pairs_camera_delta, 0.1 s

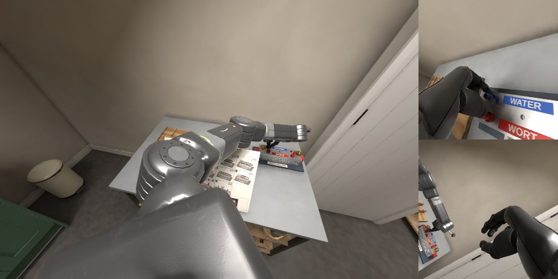R 461 27 138, 15 7 99, -41 -91 13, 14, tips 15 32 124, 24 61 126, 6 61 125, -10 40 66, -21 39 60. L 358 30 830, -4 68 74, 39 69 -61, 0, tips 16 -37 124, 17 -59 125, 6 -45 63, -10 -43 56, -22 -42 51. Base. Head 67 44. Camera 701, -1 -71 -70

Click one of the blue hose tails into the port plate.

R: position x=+0 y=-1 z=+1 rotation rx=-0.1 ry=+0.0 rz=+0.0 thumb thumb_x=+0 thumb_y=+0 thumb_z=+0 ring ring_x=+0 ring_y=+0 ring_z=+0 little little_x=+0 little_y=+0 little_z=+0 | L: position x=+0 y=-3 z=-1 rotation rx=+0.0 ry=-0.2 rz=+0.2 grip=+1 thumb thumb_x=+1 thumb_y=-16 thumb_z=-6 index index_x=+2 index_y=+16 index_z=-6 middle middle_x=+0 middle_y=+0 middle_z=+1 ring ring_x=+0 ring_y=+1 ring_z=+0 little little_x=+1 little_y=+0 little_z=+0 | base forward=+0 left=+0 turn_left=+0.0
